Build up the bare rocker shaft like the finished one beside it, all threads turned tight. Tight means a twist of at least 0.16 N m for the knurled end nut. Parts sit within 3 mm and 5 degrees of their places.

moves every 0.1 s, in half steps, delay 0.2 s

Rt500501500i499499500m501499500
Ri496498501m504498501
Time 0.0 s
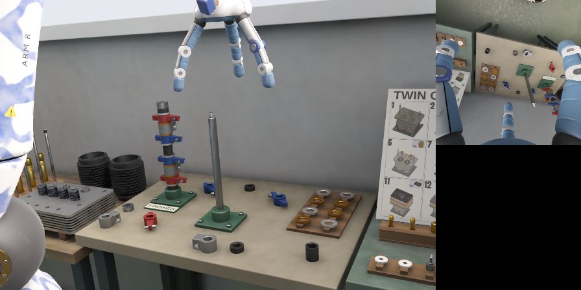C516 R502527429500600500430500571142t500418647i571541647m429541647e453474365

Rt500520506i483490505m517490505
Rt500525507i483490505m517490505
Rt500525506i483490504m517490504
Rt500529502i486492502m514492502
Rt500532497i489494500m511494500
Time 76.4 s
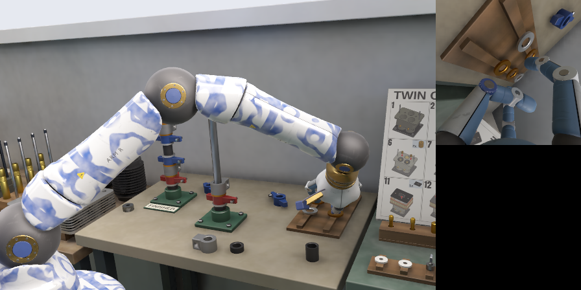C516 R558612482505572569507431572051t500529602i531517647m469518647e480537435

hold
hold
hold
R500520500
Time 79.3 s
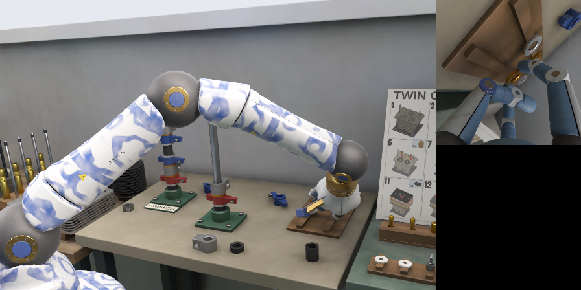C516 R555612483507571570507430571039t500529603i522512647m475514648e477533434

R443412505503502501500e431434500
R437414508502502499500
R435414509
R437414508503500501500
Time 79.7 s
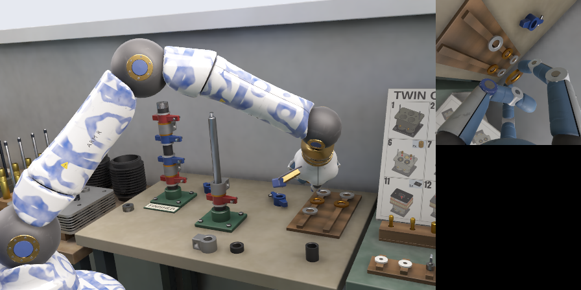C516 R543594484509570571508429569039t500529602i522512647m475514649e463519434

R438416510503500501500
R438414510503502501500
R435414509503502501500
R435418509
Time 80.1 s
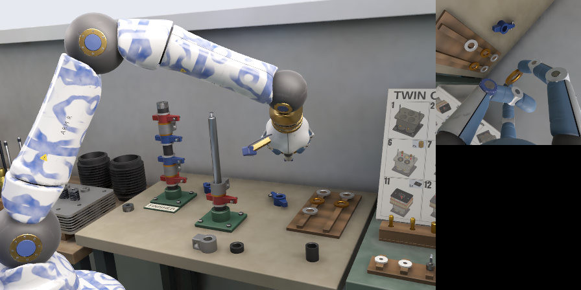C516 R529576486510569572509427568039t500529603i522512647m475514649e447508430

R432420511503500501500
R428424512
R424428512500502500500
R422440513
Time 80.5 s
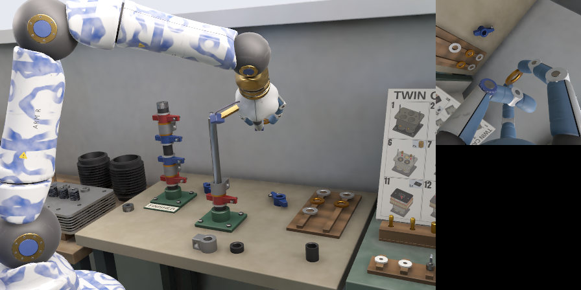C516 R515559488511567573510426567039t500529602i522512647m475514649e430502424

R422456513
R429480514499502503500
R440502513496502502500
R456516510
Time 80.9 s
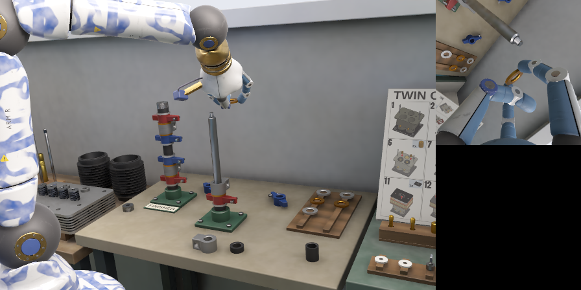C516 R499550491513568572511427567039t500529602i522512647m475514649e416500417

R470522508496500502500
R485514505
hold
R500500500500500500500
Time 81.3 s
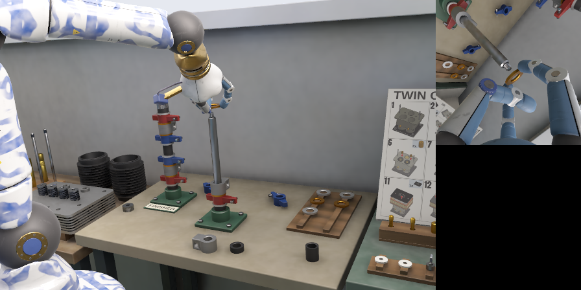C516 R492553493513570571512428568039t500529602i522512647m475514649e411500414

hold
hold
R498510496498500501500
R497520493
R497522495
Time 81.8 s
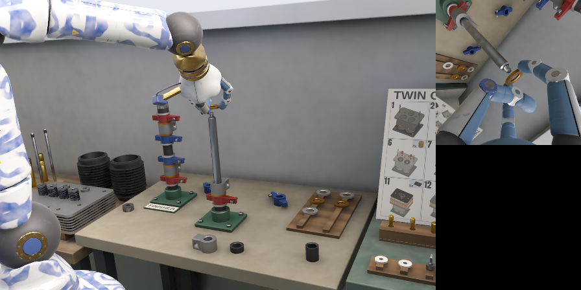C516 R491553493513570571512428569039t500529602i522512647m475514649e411500414

R499518498
R500516500
R500510500
R500506500
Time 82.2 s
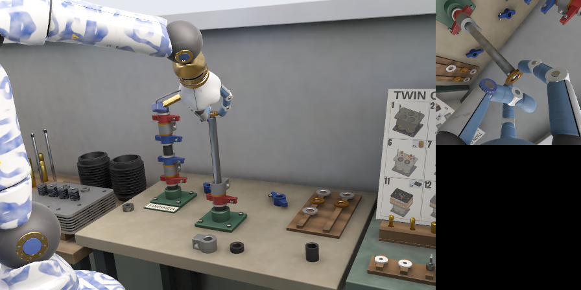C516 R491558492512570570512429569039t500529603i522512647m475514649e411500414

R500502500
hold
hold
R500504500497500499500
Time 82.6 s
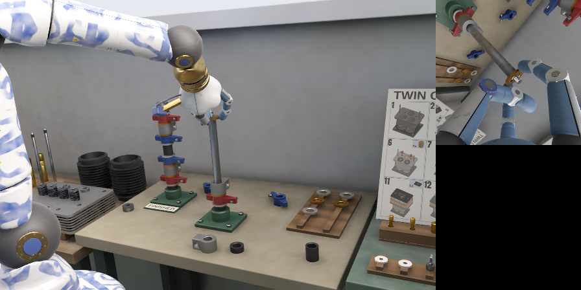C516 R491559492512570570513429569039t500529602i522512647m475514649e411500414

R500510500
R500518500
R500530500
R500546500
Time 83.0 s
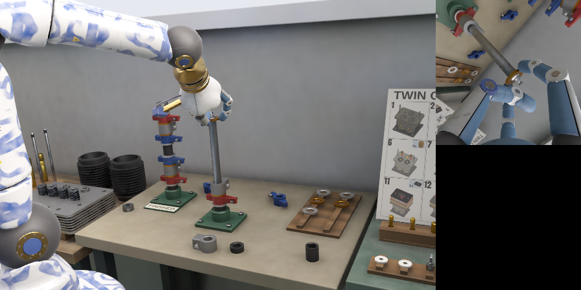C516 R491561492513571569512429570039t500529602i522512647m475514649e412500415

R500560500
R499574498
R499584498
R499588498
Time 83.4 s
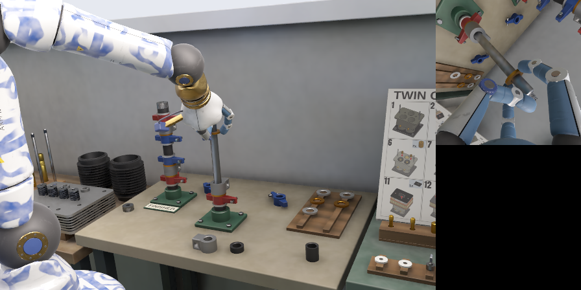C516 R491571492513571570512429570039t500529602i522512647m475514649e415500417

R499586498
R499574498
R499560498
R499540498
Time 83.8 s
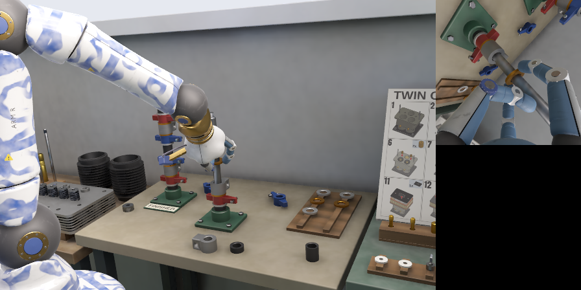C516 R491590492513571570512429570039t500529602i522512647m475514649e422501422

R499524498
R497510499
hold
R500500500
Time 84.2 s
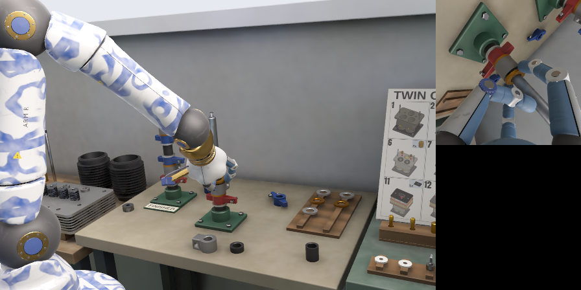C516 R491597492513571570512429570039t500529602i522512647m475515649e426502424

Ri494499498m508498498
Ri504502500m496502500
Ri503502499
Rm496503500
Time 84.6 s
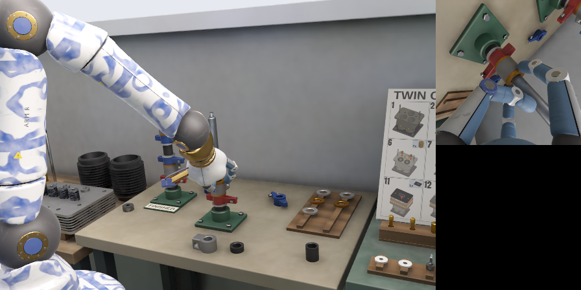C516 R491598492513571570512429570040t500529602i522513647m475515649e426502424

Ri503503500m496502500
Ri505503500m498501499
Ri505503501m498501499
Ri505502500m498501499
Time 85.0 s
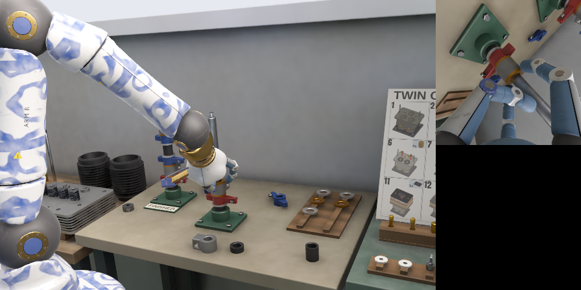C516 R491598492513571570512429570046t500529602i525515646m470518649e426502424

Rm499500499
Rm500500499
hold
Rm500500499
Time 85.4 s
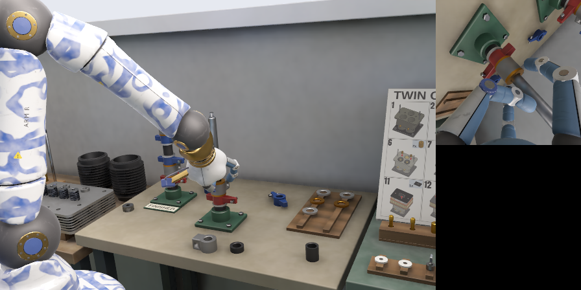C516 R491598492513571570512429570051t500529602i531518646m469518647e426502424

hold
hold
R489490481494500501500
R478480464487500502500
R461478461483498502500
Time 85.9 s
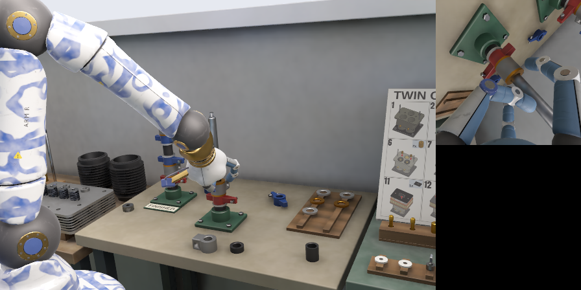C516 R490597491513572568512430571051t500529602i531518646m469518647e424501423

R451484472478494504500
R443490492471490505500
R441496511467486505500
R446504526464484504500
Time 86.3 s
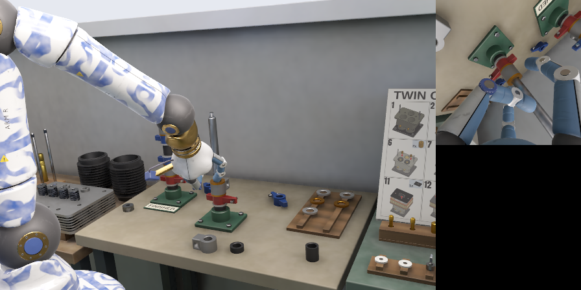C516 R481594484509582557511442581051t500529602i531518646m469518647e414500417

R455508535464482504500
R468512544466480503500
R480514552468480502500
R495518558469478500500
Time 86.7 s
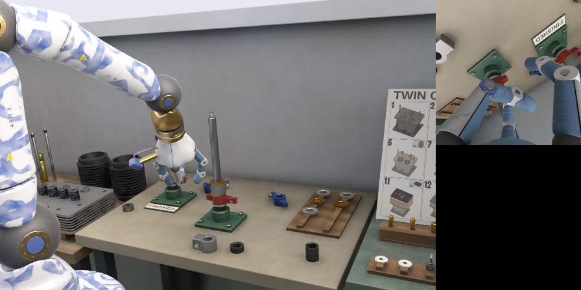C516 R471596491501594535501465594051t500529602i531518646m469518647e416500421

R506520564471478499500
R522522569474478497500
R537524573480478496500
R556526575488482497500
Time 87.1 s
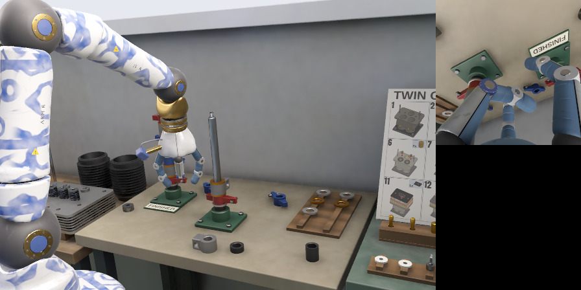C516 R472600503498599513485487598051t500529602i531518646m469518647e429504436

R571526574496486500500
R578528574505490502500
R571526570513494500500
R551524569516498501500
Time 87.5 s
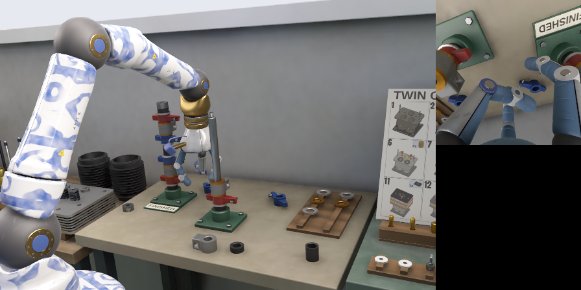C516 R485605519497600507474492596051t500529602i531518646m469518647e444514453

R526520568517500503500
R499518567517502503500
R478516564517502503500
R467512551512502503500
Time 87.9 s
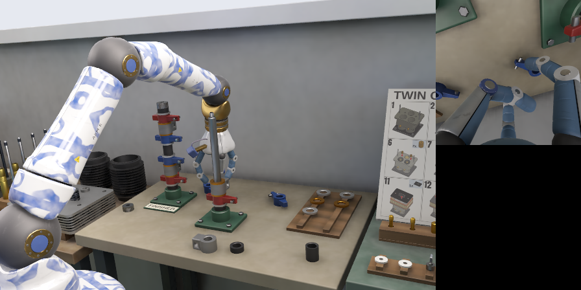C516 R492610534495598517474482595051t500529602i531518646m469518647e451523460

R472508534507502501500
R484502517
hold
hold
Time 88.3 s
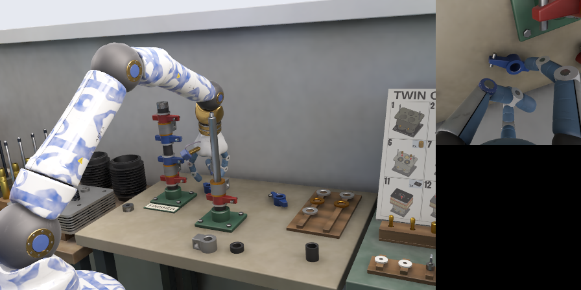C516 R486612542494597523475477594051t500529602i531518646m469518647e450524463

hold
R499520498
R498540496
R498540496
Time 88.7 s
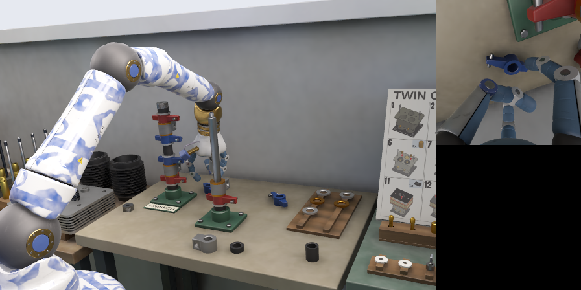C516 R486613542494597523475476594051t500529602i531518646m469518647e451524463

R499526498
hold
R500504500
hold
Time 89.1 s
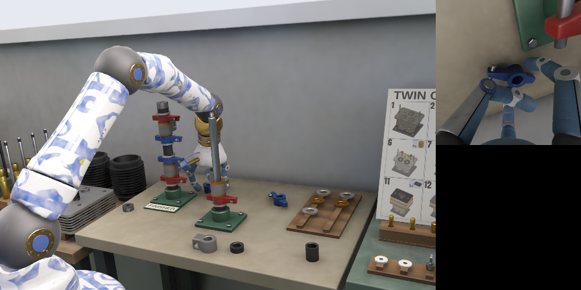C516 R486620541494597523475476594051t500529603i531518646m469518647e452526464

hold
Ri494497501m506497501
Ri495498502m504497502
Ri495497501m504497501
Ri495497501m505497501
Ri494496500m507496500
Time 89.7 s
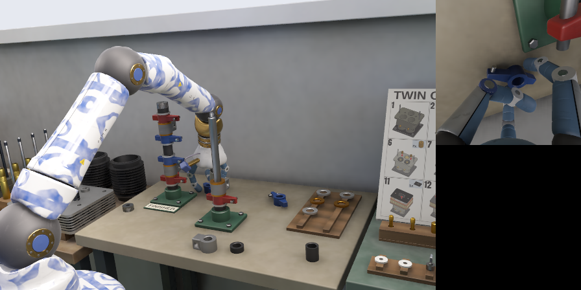C516 R486620541494597523475476594046t500529602i527516648m472516648e452526464

Ri493496500m507496500
Ri493496499m508496499
Ri492495498m509496498
Ri491496497
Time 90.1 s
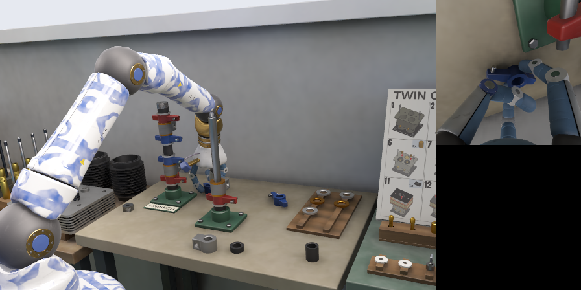C516 R486620541494597523475476594037t500529602i522512648m478512648e452526464

hold
Ri492499498
hold
R502496499
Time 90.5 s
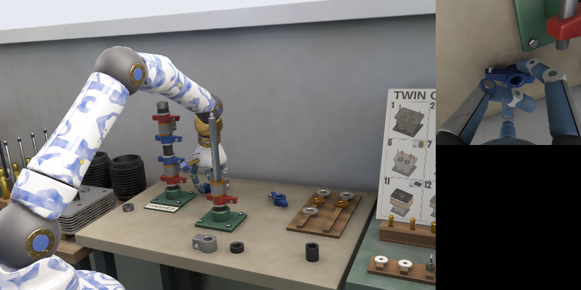C516 R486620541494597523475476594035t500529602i521510648m479510649e452526464

R509480496499498498500
R515458490497496499500
R521432483495494498500
R522416476493492499500
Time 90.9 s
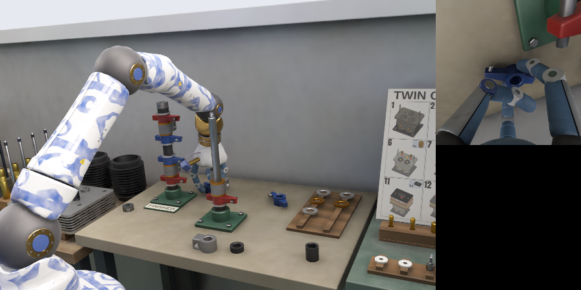C516 R487617541494597522474477594035t500529602i521510648m479510649e452525463

R517406470493490499500
R512402465495488498500
R507400463495488498500
R505404460496486500500
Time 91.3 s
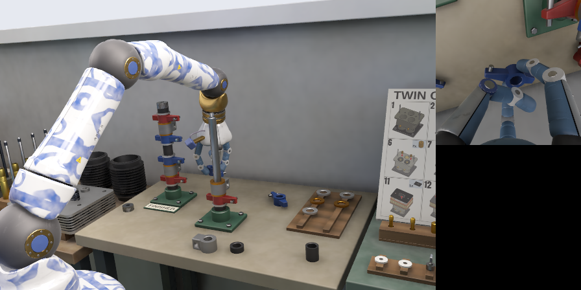C516 R491599535494598518468481593035t500529603i521510649m479510649e450520458

R504406458498484501500
R503406456500484500500
R502406453501482502500
R502410448501480502500
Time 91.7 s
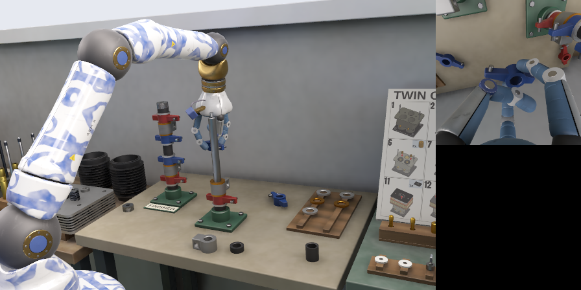C516 R492579526493599516458483589035t500529602i521510649m479510649e447515451

R505412442504478503500
R506416439506476504500
R510424433507474505500
R511436430506472508500
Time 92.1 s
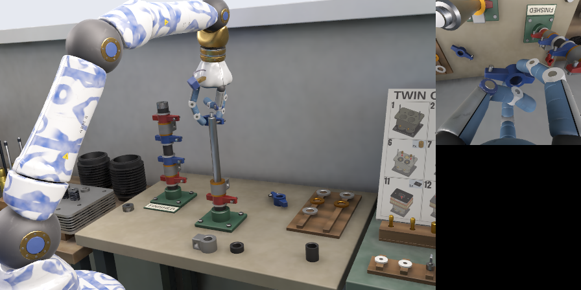C516 R492560515490598517446481582035t500529602i521510649m479510649e446512444

R511456430506474508500
R512478437505476506500
R509498449503480505500
R507508463502486504500
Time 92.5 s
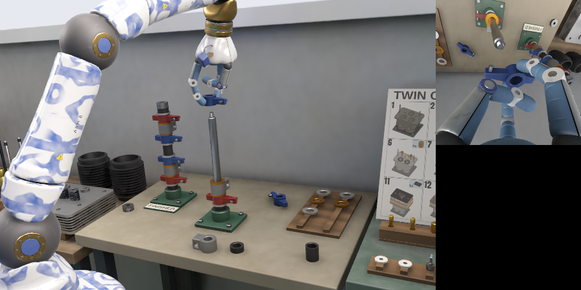C516 R494548501482597519432474569035t500529602i521510649m479510649e446510437

R502508481501492502500
hold
hold
hold
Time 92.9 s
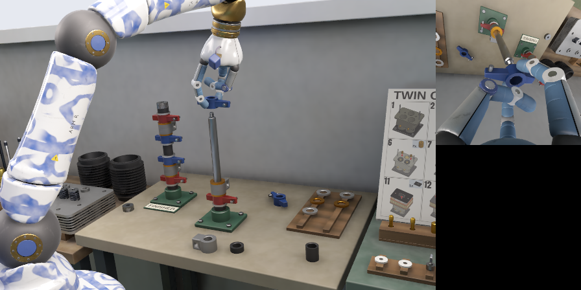C516 R495549494478596519427471562035t500529602i521510649m479510649e446509435

R499508498494500496500
R496518497489500492500
R496522497492500493500
R499522498
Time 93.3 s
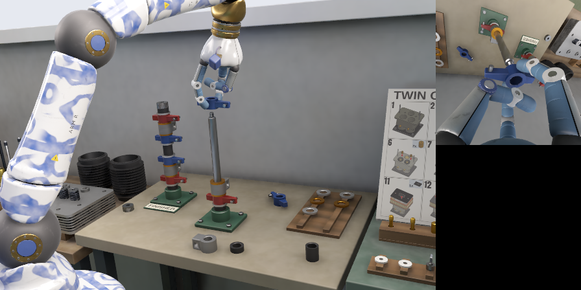C516 R495550494480597516426475563035t500529602i521510649m479510649e445509435

R501522497
R500524500
R500524500
R500526500503500501500
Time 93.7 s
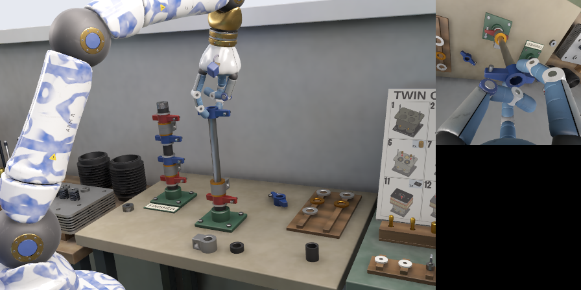C516 R494555493482597514426478563035t500529602i521510649m479510649e444508435

R501518497510500511500
R503510496519500522500
R505508496525500530500
R505508496526500532500
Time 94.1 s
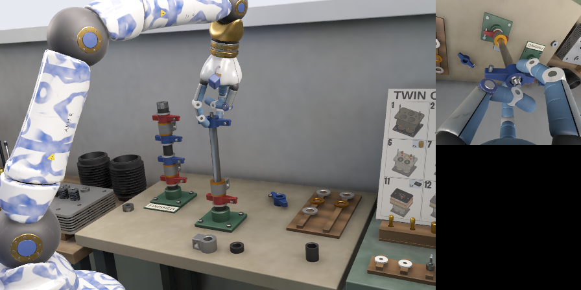C516 R494560493477596518427471562035t500529602i521510648m478510649e445508433

R505510496525502530500
R503512496525502530500
R503514496525500530500
R504518498525500528500
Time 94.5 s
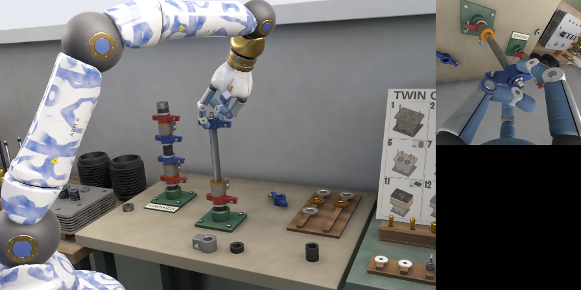C516 R495562493458583535437445554035t500529602i521510648m478510649e452511430

R501530497516500519500
R499546498
R500564500
R500576500
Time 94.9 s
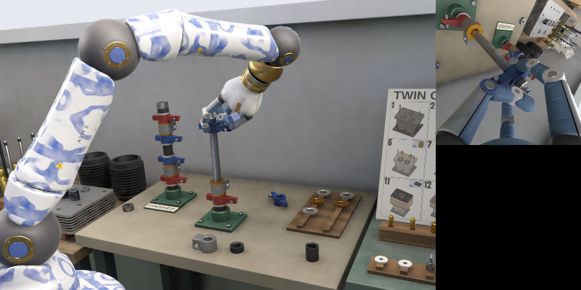C516 R495567493445570546447428545035t500529602i521510649m478510649e458514428

R499582498
R499578498
R499568498
R499554498
